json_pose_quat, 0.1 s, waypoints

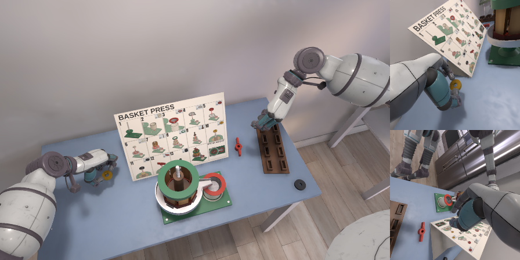R 610 -255 265, 29 27 -92, -60 80 4, 17, tips 21 39 154, 30 77 154, 6 77 155. L 759 310 96, -9 -8 -99, -50 87 -2, 16, tips 24 -32 134, 26 -82 136, 8 -55 82. Base. Camera 248 231 1018, 48 -28 -83, -48 -88 3
{"right": {"position": [0.610, -0.255, 0.265], "rotation": [0.185, -0.305, 0.930, 0.084], "gripper": 0.017, "thumb": [0.021, 0.039, 0.154], "index": [0.030, 0.077, 0.154], "middle": [0.006, 0.077, 0.155]}, "left": {"position": [0.759, 0.310, 0.096], "rotation": [0.055, 0.255, -0.965, 0.027], "gripper": 0.016, "thumb": [0.024, -0.032, 0.134], "index": [0.026, -0.082, 0.136], "middle": [0.008, -0.055, 0.082]}, "base": [0.000, 0.000, 0.000]}

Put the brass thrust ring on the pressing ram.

{"right": {"position": [0.610, -0.256, 0.265], "rotation": [0.187, -0.304, 0.931, 0.083]}, "left": {"position": [0.729, 0.299, 0.146], "rotation": [0.060, 0.226, -0.972, 0.026], "gripper": 0.001, "thumb": [0.025, -0.042, 0.130], "index": [0.028, -0.070, 0.131], "middle": [0.008, -0.056, 0.082]}}
